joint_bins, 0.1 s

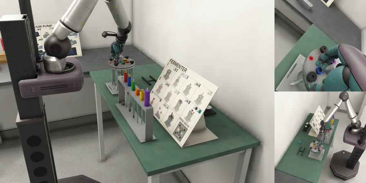R joints 11 37 45 114 22 27 -90, 373 279 219, -1 0 -100, -12 99 0, 36, tips 15 21 125, 23 73 126, 6 72 125, -10 40 66, -21 39 60. Torso joints 800. Base. Camera 75 -1169 711, 26 86 -43, 96 -28 0

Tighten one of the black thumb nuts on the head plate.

127 123 129 136 137 111 139 85 128 130 128 128 128 128 128 127 128 128 128 128 128 128 128 128 128 128 128
